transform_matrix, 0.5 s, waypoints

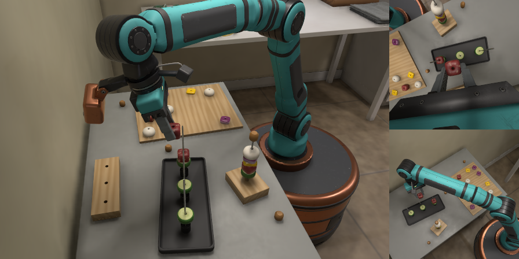R 504 617 233, -30 -5 -95, -14 99 0, 31. Camera 397 1142 660, 8 -78 -63, -100 -9 0
matrix: -0.944 -0.138 -0.301 0.504 -0.130 0.990 -0.046 0.617 0.304 -0.004 -0.953 0.233; gripper: 0.031

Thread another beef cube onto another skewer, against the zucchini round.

matrix: -0.941 -0.149 -0.305 0.500 -0.141 0.989 -0.048 0.639 0.309 -0.002 -0.951 0.225; gripper: 0.026
